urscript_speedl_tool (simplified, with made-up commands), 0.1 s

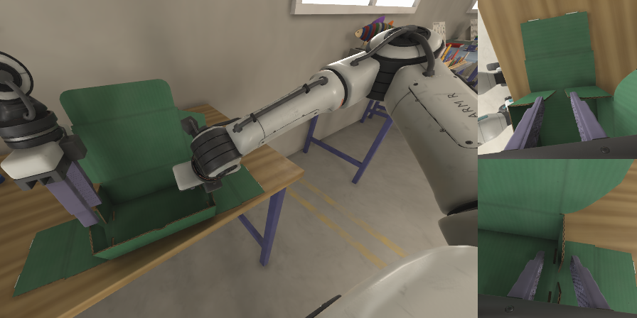R -105 369 356, -28 80 54, 89 0 46, 46. L -308 320 227, 4 100 -8, -46 9 88, 46. Base. Camera 409, 0 63 78, 100 0 0

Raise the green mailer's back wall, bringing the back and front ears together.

right: speedl(in_tool([-0.025, 0.001, -0.003, -0.01, -0.38, 0.00]), a=5)
right: rq_move(164)
left: speedl(in_tool([-0.005, 0.017, 0.036, -0.32, -0.01, -0.01]), a=5)
left: rq_move(198)
set_base([0.000, 0.000, 0.00])
